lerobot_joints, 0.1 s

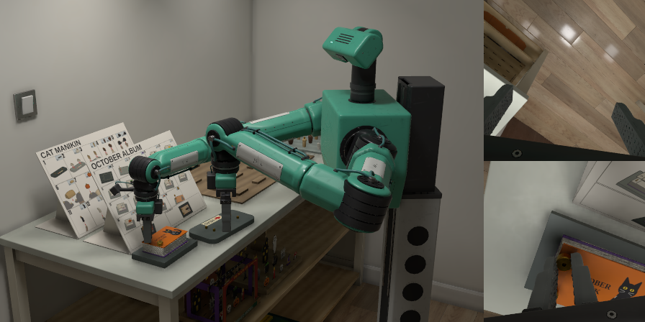R joints 78 -10 -77 47 -109 92 54, 688 131 70, 1 0 -100, 1 -100 0, 16. L joints 109 77 -92 118 102 -102 43, 457 407 252, 0 0 -100, 0 100 0, 110. Torso joints 584. Base. Camera 453 1839 876, -2 -95 -32, -100 2 0
{"right_j1.pos": 78.2, "right_j2.pos": -9.8, "right_j3.pos": -76.6, "right_j4.pos": 46.8, "right_j5.pos": -109.4, "right_j6.pos": 92.5, "right_j7.pos": 54.2, "right_grip.pos": 14, "left_j1.pos": 108.9, "left_j2.pos": 76.8, "left_j3.pos": -91.9, "left_j4.pos": 118.3, "left_j5.pos": 101.7, "left_j6.pos": -102.3, "left_j7.pos": 42.7, "left_grip.pos": 100, "t1.pos": 583.8, "forward.pos": 0.0, "left.pos": 0.0, "turn_left.pos": 0.0}

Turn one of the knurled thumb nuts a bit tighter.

{"right_j1.pos": 77.9, "right_j2.pos": -10.1, "right_j3.pos": -76.2, "right_j4.pos": 46.4, "right_j5.pos": -110.0, "right_j6.pos": 92.6, "right_j7.pos": 63.5, "right_grip.pos": 0, "left_j1.pos": 108.8, "left_j2.pos": 76.8, "left_j3.pos": -91.9, "left_j4.pos": 118.3, "left_j5.pos": 101.7, "left_j6.pos": -102.3, "left_j7.pos": 42.7, "left_grip.pos": 100, "t1.pos": 583.6, "forward.pos": 0.1, "left.pos": 0.0, "turn_left.pos": 0.0}
